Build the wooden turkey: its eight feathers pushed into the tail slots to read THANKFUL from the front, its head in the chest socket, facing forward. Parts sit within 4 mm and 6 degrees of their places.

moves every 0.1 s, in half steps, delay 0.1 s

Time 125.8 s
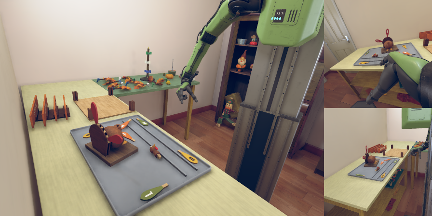C522 R543589502543564437422491438072t515488623i515606624m506544574r490540566e561498533

B500500580
B500500582
B500500585
B500500586
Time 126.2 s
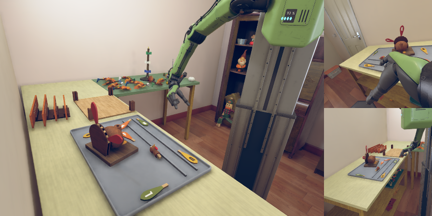C522 R533589484556564447437491423072t515488623i515606624m506544574r490540566e547498521

B500500587
B500500587
B500500587
B500500586
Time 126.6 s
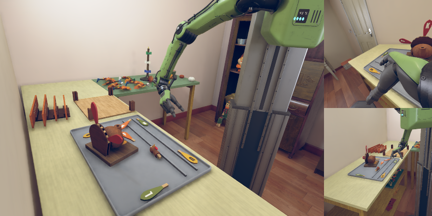C522 R526589457568564465462491408072t515488623i515606624m506544574r490540566e527498493

B500500585
B500500582
B500500580
B500500577
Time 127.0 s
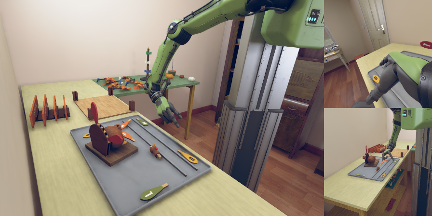C522 R526589433575564483486491401072t515488623i515606624m506544574r490540566e519498468

B500500574
R501500502 B500500571
B500500566
B500500561
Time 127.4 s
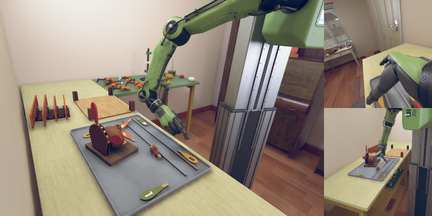C522 R532589412577564500507491401072t515488623i515606624m506544574r490540566e517498445

B500500556
B500500551
B500500545
B500500540
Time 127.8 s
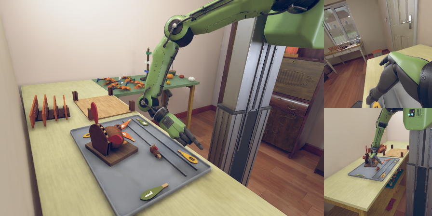C522 R538589398576564512523491403072t515488623i515606624m506544574r490540566e518498429

B500500534
R500500502 B500500527
B500500520
R498500502 B500500514
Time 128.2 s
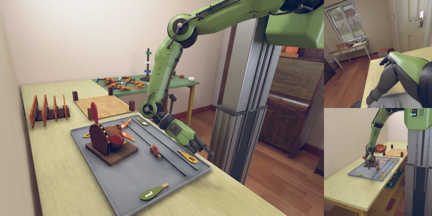C522 R543589390574564519532491406072t515488623i515606624m506544574r490540566e520498420

B500500508
B497500503
B489500500
B477500499
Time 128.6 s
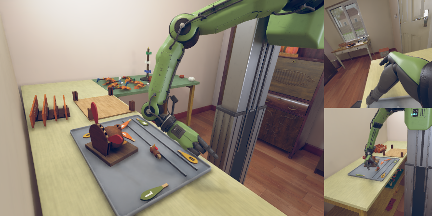C522 R544589389574564521534491407072t515488623i515606624m506544574r490540566e520498419

B464500499
B454500500
B445500500
B439500500
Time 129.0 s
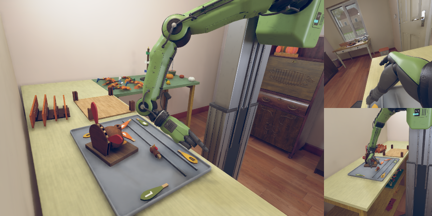C522 R535589403574564521534491407072t515488623i515606624m506544574r490540566e509498435

B435500501
B434500501
B435500501
B439500500
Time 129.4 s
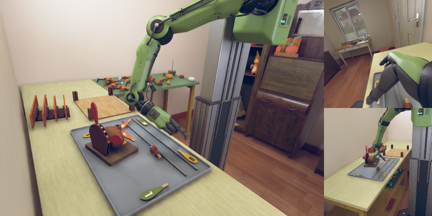C522 R522589423574564521534491407072t515488623i515606624m506544574r490540566e498498453

B445500500
B454500500
B464500501
B475500500
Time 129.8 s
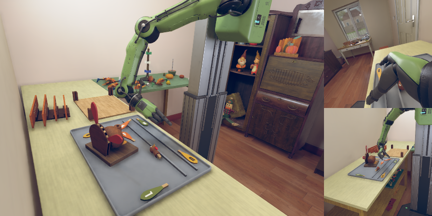C522 R508589445574564521534490407072t515488623i515606624m506544574r490540566e483498476

B488500500
B497500506
B501500518
B501500526
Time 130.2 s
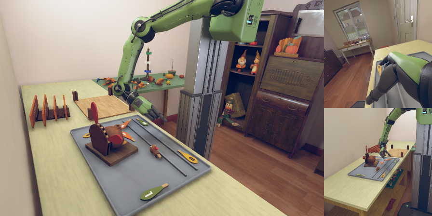C522 R506589448574564521535491407072t515488623i515606624m506544574r490540566e482498476

B500500522
hold
hold
hold
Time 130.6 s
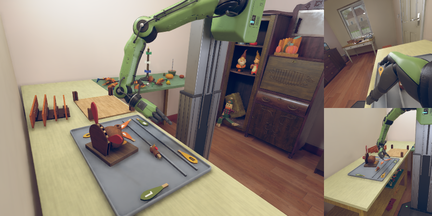C522 R509589444572564525540491409072t515488623i515606624m506544574r490540566e483498472

hold
hold
hold
hold
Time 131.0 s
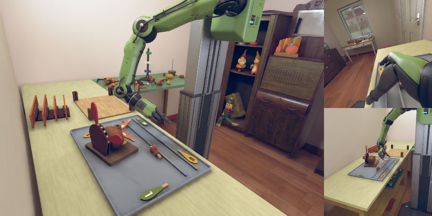C522 R509589444572564525540491409072t515488623i515606624m506544574r490540566e483498472

hold
hold
hold
hold
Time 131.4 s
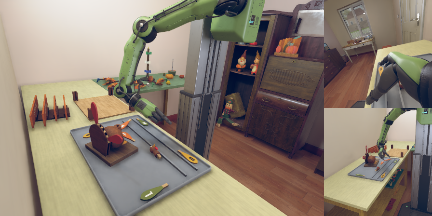C522 R509589444572564525540491409072t515488623i515606624m506544574r490540566e483498472

R491506517494500502500
R478512537488500507500
R464518562481500513500
R453522583475500518500
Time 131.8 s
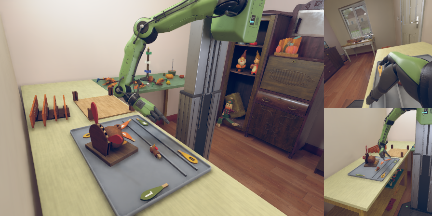C522 R506591449570568521540487409072t515488623i515606624m506544574r490540566e484499475

R448522597471498522500
R446518603472496526500
R446512607474494530500
R448510607476494534500
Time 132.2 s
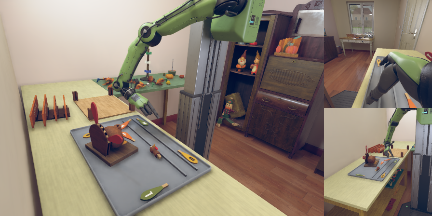C522 R492596472554584505546475415072t515488623i515606624m506544574r490540566e489503489

R450508607478492537500
R454512605480490539500
R465524586491486543500
R480540559503486544500
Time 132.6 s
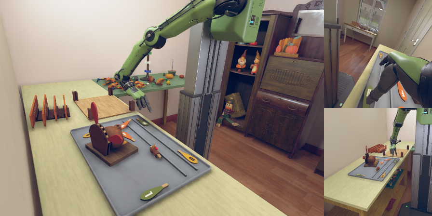C522 R482600493528596496558479422072t515488623i515606624m506544574r490540566e494506498

R490544531508490536500
R499542510507496524500
R502526500505498512500
hold
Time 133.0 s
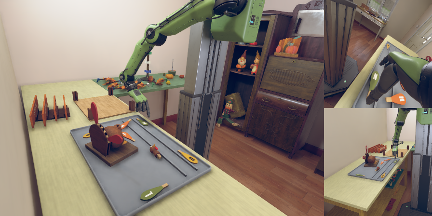C522 R480608497510599501565494424072t515488623i515606624m506544574r490540566e494503502

hold
R500500500500500500500
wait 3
Ri502500500m500500505
Ri504500501m499504523
